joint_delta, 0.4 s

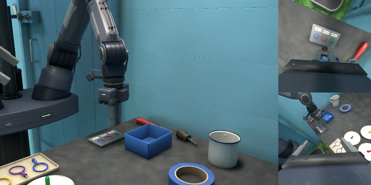R joints -3 4 -6 113 34 54 102, 415 -125 270, 24 70 -67, 85 -49 -21, 110. L joints -18 39 -14 99 -16 46 36, 482 163 72, 2 1 -100, -32 95 0, 19. Torso joints 487. Camera 1145 -337 402, -71 65 -27, 67 74 1

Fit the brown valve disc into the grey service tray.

L498529503544488436497498
